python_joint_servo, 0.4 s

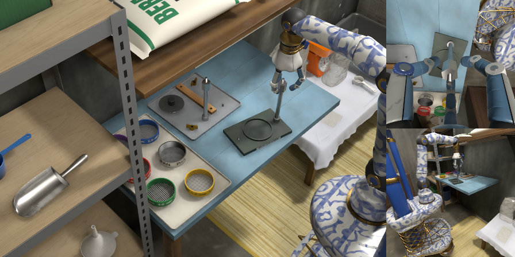R joints 9 6 6 89 0 84 -152, 467 -13 945, 1 0 -100, -85 52 -1, 42, tips 0 -29 147, 25 14 146, -25 15 146. Torso joints 299. Base. Camera -151 1088 2091, 45 -50 -74, -74 -67 0
arm.servo_j([0.163, 0.107, 0.105, 1.555, -0.001, 1.468, -2.654])
arm.gripper.move(0.042)
arm.move_thumb(0.000, -0.029, 0.147)
arm.move_index(0.025, 0.014, 0.146)
arm.move_middle(-0.025, 0.015, 0.146)
torso.move(0.299)
base.move(0.000, 0.000, 0.000)

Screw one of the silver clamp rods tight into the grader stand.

arm.servo_j([0.181, 0.105, 0.123, 1.556, -0.001, 1.467, -2.940])
